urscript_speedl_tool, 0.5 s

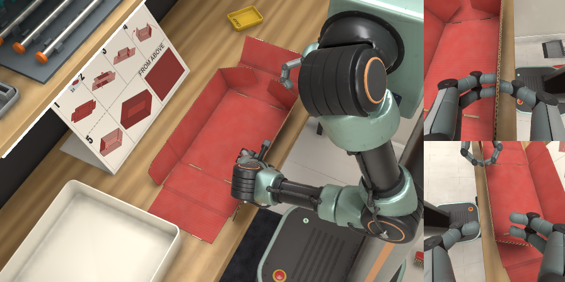R 168 1066 872, -48 79 -39, -80 -21 56, 43, tips 0 -30 129, 12 30 131, -12 29 131. L 64 1147 715, 17 72 67, 87 22 -45, 0, tips 0 11 128, 12 -3 130, -12 -4 130. Base. Camera 1202, -4 82 56, 100 5 0

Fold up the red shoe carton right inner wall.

speedl(in_tool([0.009, -0.010, 0.070, 0.10, 0.17, -0.14]), a=5) # right
rq_move(169) # right
set_thumb([0.000, 0.000, 0.000]) # right
set_index([0.000, 0.000, 0.000]) # right
set_middle([0.000, 0.000, 0.000]) # right
speedl(in_tool([0.000, -0.001, 0.000, 0.00, 0.00, 0.00]), a=5) # left
rq_move(255) # left
set_thumb([0.000, 0.000, 0.000]) # left
set_index([0.000, 0.000, 0.000]) # left
set_middle([0.000, 0.000, 0.000]) # left
set_base([0.000, 0.000, 0.000])
